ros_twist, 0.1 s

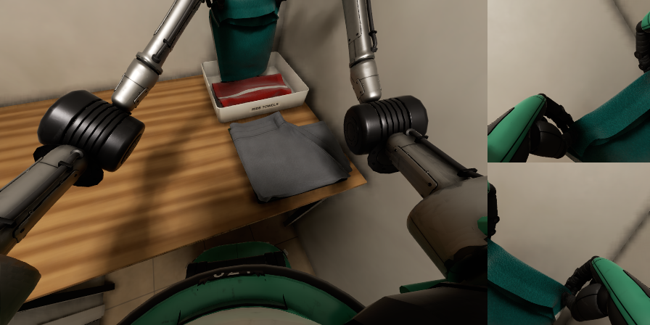R 804 -195 271, 53 21 -82, 81 17 57, 0, tips 16 46 121, 18 61 126, 4 59 125, -12 53 121, -28 54 109. L 770 -16 270, 57 -2 -82, -82 -9 -56, 2, tips 18 -44 122, 20 -62 127, 5 -59 126, -13 -51 122, -28 -54 109. Base. Head -7 49. Camera 151 -10 433, 51 -8 -86, -12 -99 2

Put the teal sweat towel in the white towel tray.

right_twist: {linear: {x: -0.033, y: -0.006, z: -0.028}, angular: {x: -0.04, y: 0.05, z: 0.00}}
right_gripper: {position: 0.000}
right_thumb: {thumb_x: 0.000, thumb_y: 0.000, thumb_z: 0.000}
right_index: {index_x: 0.000, index_y: 0.000, index_z: 0.000}
right_middle: {middle_x: 0.000, middle_y: 0.000, middle_z: 0.000}
right_ring: {ring_x: 0.000, ring_y: 0.000, ring_z: 0.000}
right_little: {little_x: 0.000, little_y: 0.000, little_z: 0.000}
left_twist: {linear: {x: -0.038, y: -0.007, z: -0.030}, angular: {x: 0.01, y: 0.04, z: 0.00}}
left_gripper: {position: 0.000}
left_thumb: {thumb_x: 0.000, thumb_y: 0.000, thumb_z: 0.000}
left_index: {index_x: 0.000, index_y: 0.000, index_z: 0.000}
left_middle: {middle_x: 0.000, middle_y: 0.000, middle_z: 0.000}
left_ring: {ring_x: 0.000, ring_y: 0.000, ring_z: 0.000}
left_little: {little_x: 0.000, little_y: 0.000, little_z: 0.000}
cmd_vel: {linear: {x: 0.000, y: 0.000}, angular: {z: 0.00}}
head: {pan: 0.00, tilt: 0.00}
